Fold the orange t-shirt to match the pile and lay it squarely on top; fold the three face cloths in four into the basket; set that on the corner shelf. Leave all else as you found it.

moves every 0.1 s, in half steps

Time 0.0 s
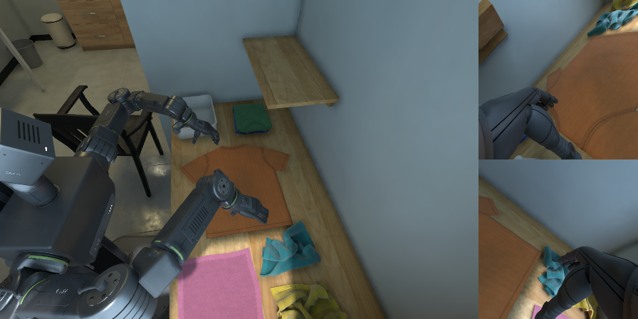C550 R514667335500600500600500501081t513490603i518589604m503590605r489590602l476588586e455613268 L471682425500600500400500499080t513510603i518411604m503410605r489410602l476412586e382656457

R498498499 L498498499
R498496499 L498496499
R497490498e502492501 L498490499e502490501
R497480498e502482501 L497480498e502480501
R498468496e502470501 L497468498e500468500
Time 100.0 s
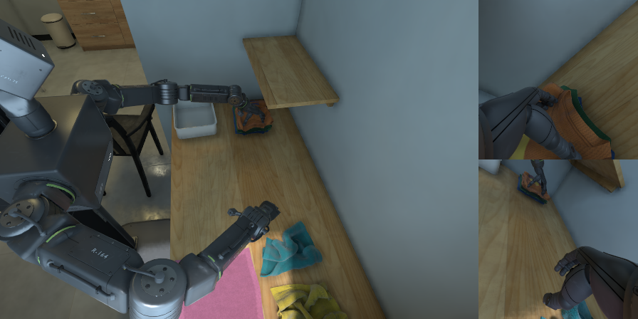C550 R528690343503600505557494582040t513513605i517566605m503566605r489566602l477568592e469616271 L525700476500600501404500473080t513511603i518410604m504409605r490408602l477412586e429646461

L492498497t500503499
L492498497m499500500
L494492498m500501500r500502500
L496484499r500503501
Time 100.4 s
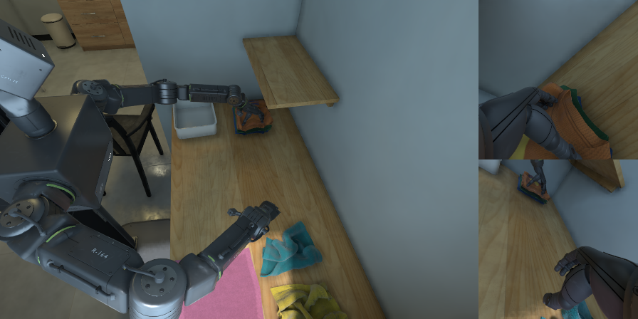C550 R528690343503600505557494582040t513513605i517566605m503566605r489566602l477568592e469616271 L524699476500600501404500473080t513512603i518410604m503408605r490408601l477412586e428646462

L497474498m500501500
L495462497m500502500
L495456494t500499500
L493456493500504500500t500498501
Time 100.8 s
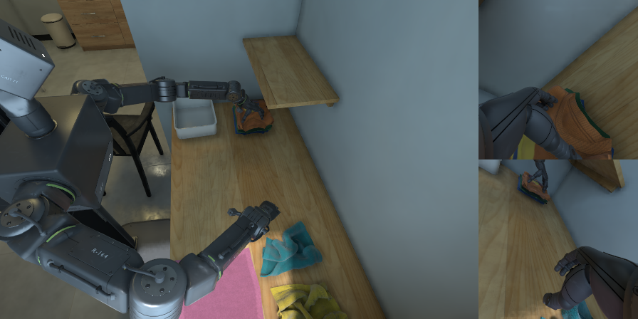C550 R528690343503600505557494582040t513513605i517566605m503566605r489566602l477568592e469616271 L524693476500600501404500473080t513512602i518411604m503410605r490410602l477412586e426645464

L490460486500506500500
L489464477500510500500
L484468467500510500500
L480472459500512500500
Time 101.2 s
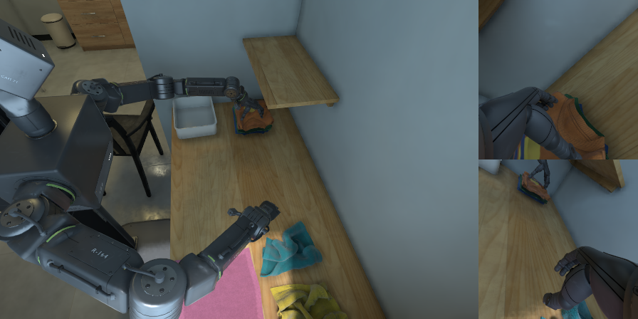C550 R528690343503600505557494582040t513513605i517566605m503566605r489566602l477568592e469616271 L523688473500600501403500477080t513511603i518411604m503410605r490410602l477412586e424643466

L481478457500510500500
L482484463497508500500
L487490473497506500500
hold
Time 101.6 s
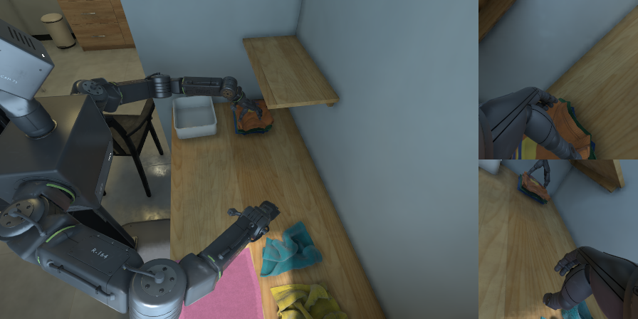C550 R528690343503600505557494582040t513513605i517566605m503566605r489566602l477568592e469616271 L520685466500600500402500482080t513511603i518411604m503410605r490410602l477412586e421643468

hold
hold
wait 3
L498496496
hold
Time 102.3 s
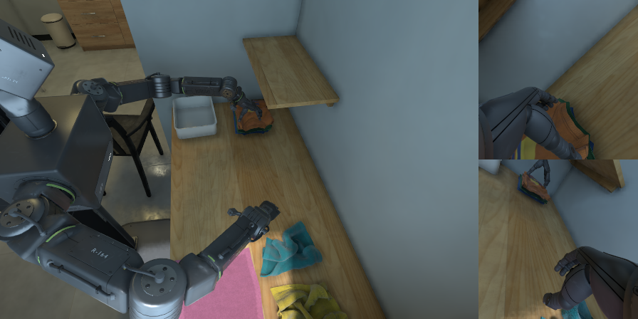C550 R528690343503600505557494582040t513513605i517566605m503566605r489566602l477568592e469616271 L520685466500600500401500483080t513511603i518411604m503410605r490410602l477412586e421643468

hold
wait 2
R497500498 L498500499
Re503500507 Le505492496
Re504496508 Le505486493
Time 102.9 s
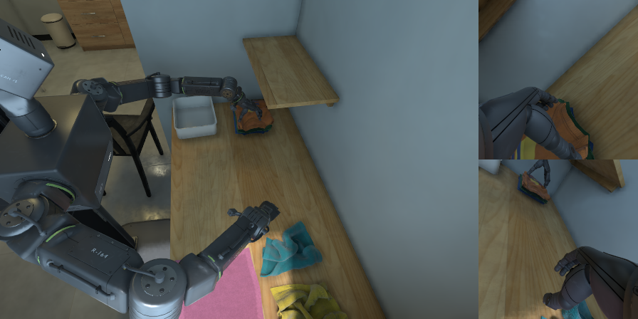C550 R528690343503600505557494582040t513513605i517566605m503566605r489566602l477568592e469616271 L520685465500600500401500483080t513511603i518411604m503410605r490410602l477412586e421642468

R497500500e505492511 Le505480493
Re503490512 Le504478491
Re505488513 Le505476489
Re504486515 Le507472487
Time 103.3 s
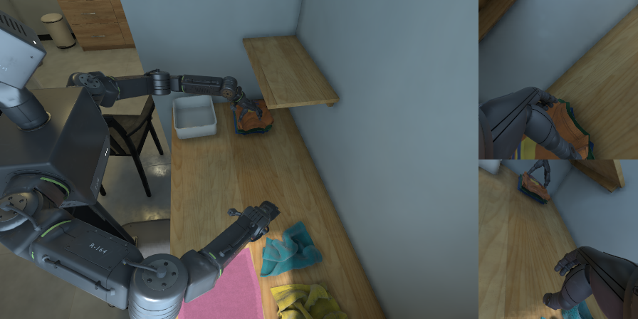C550 R528690343503600505557494582040t513513605i517566605m503566605r489566602l477568592e469613272 L520685465500600500401500483080t513511603i518411604m503410605r490410602l477412586e421638467

Re504486515 Le507470487
Re501486516 Le507470487
Re501488516 Le508470486
Re500488517 Le509470484
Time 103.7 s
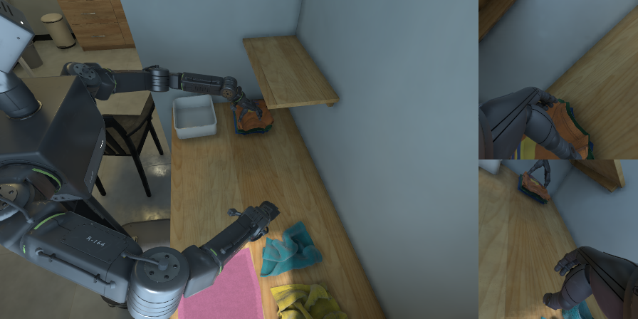C550 R528690343503600505557494582040t513513605i517566605m503566605r489566602l477568592e470610274 L520685465500600499401500483080t513511603i518411604m503410605r490410602l477412586e422633466

R498498499e498490516 Le509470484
Re498492513 Le509472484
R497498498e498494513 Le508478486
Re497496510 Le508482489
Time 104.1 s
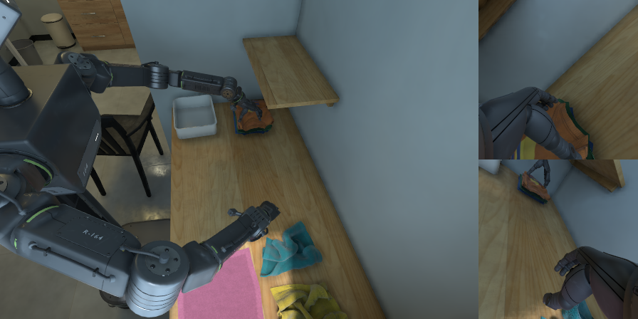C550 R528690343503600505557494582040t513513605i517566605m503566605r489566602l477568592e469608277 L520685465500600500401500483080t513511603i518411604m503410605r490410602l477412586e422628463

R496496499 L498496499
hold
hold
hold
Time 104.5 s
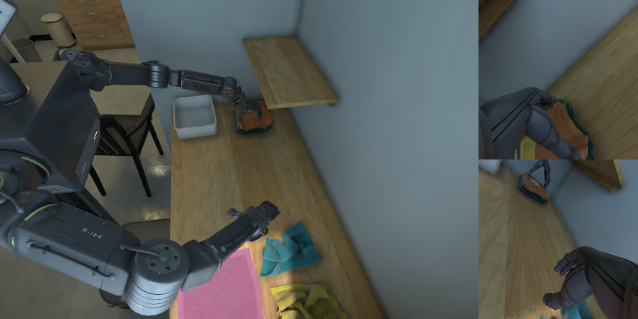C550 R528690343503600505557494582040t513513605i517566605m503566605r489566602l477568592e469608277 L520685465500600500401500483080t513511603i518411604m503410605r490410602l477412586e423627463

R497498498t500501500r500498500l500498500 L495496489t500492501i500504501m500505500r500504500l500503502
R495498497t500506499i500497499m500499500 L491496481500504500500t500486501i500509501m500511500r500510500l500507504
R493498495500498500500t500502500i500498500 L487496471500506500500t500485501i500512501m500513501r500511500l500509505
R495498494t500504499i500497500 L483496466502508501500t500487500i500512500m500513500r500511500l500510504
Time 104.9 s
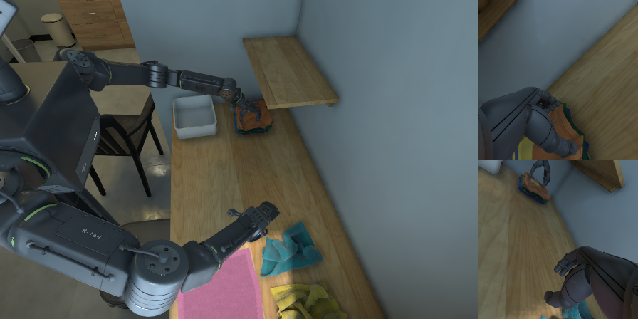C550 R528690342503600505557494582036t513516604i517564605m503565605r489564602l477566592e469607277 L519685463500600500401500485065t513498604i518420605m503420605r490419602l477418589e422627463

R493498493t500499500i500500501m500499500 L481496457500508500500t500487500i500511500m500512500r500511500l500510503
R493498493500498500500 L479494450500510500500t500495500i500511500m500512500r500511500l500509501
R491498491500496500500i500501500 L478494442500512500500t500494500i500505500m500505500r500510500
R491498491 L475496435500514500500i500505500m500504500r500505500l500504500
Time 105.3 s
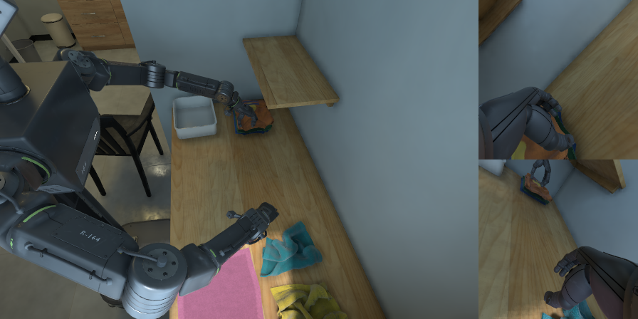C550 R527690341503600504556495583036t513516604i517564606m503564605r489564602l477566592e469608275 L515684454500600500400500491041t513487605i518433605m503434605r490434602l477431592e419628465

R490498490500496500500 L472496429500516500500i500502500m500501500r500503500l500504500
R488498489500496500500 L470496422500516500500t500487498i500507499m500504499
R488500486499494502500 L466496414500518500500t500498500i500502500m500501500
R488500486497494500500 L464496406500520500500t500502500
